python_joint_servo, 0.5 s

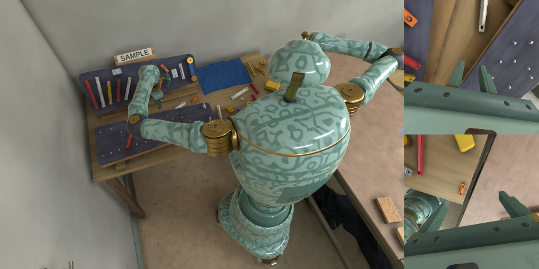R joints 97 73 -86 128 127 -111 57, 389 -311 175, 1 1 -100, 56 -83 0, 110. L joints 79 58 -73 83 114 -108 -17, 532 401 101, 0 0 -100, -97 -24 0, 31. Torso joints 296. Base. Camera -364 397 1120, 53 -12 -84, -30 -95 -5
right.servo_j([1.700, 1.267, -1.509, 2.226, 2.214, -1.944, 0.995])
right.gripper.move(0.110)
left.servo_j([1.384, 1.011, -1.274, 1.453, 1.998, -1.890, -0.302])
left.gripper.move(0.031)
torso.move(0.296)
base.move(0.000, 0.000, 0.000)

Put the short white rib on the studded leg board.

left.servo_j([1.401, 0.804, -1.338, 1.447, 1.948, -1.864, 0.060])
